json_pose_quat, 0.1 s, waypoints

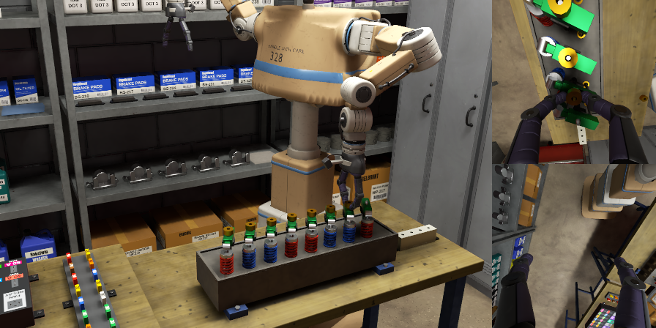R 311 -355 1334, 0 0 -100, 0 100 0, 126, tips 0 -74 146, 0 74 147. L 362 447 993, 0 0 -100, -42 -91 0, 19, tips 0 18 146, 0 -17 146. Base. Camera 1452 1135 1582, -66 -66 -35, -71 71 0
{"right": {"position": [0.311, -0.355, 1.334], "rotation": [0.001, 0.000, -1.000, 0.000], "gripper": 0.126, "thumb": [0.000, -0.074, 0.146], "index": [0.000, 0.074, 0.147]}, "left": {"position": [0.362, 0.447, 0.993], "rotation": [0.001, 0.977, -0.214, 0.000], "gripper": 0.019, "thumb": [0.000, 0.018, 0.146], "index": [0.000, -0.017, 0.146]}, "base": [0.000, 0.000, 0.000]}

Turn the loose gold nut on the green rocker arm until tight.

{"right": {"position": [0.312, -0.354, 1.334]}, "left": {"position": [0.362, 0.447, 0.994], "rotation": [0.001, 0.977, -0.213, 0.000], "gripper": 0.005, "thumb": [0.000, 0.014, 0.145], "index": [0.000, -0.011, 0.144]}, "base": [-0.001, 0.000, 0.000]}
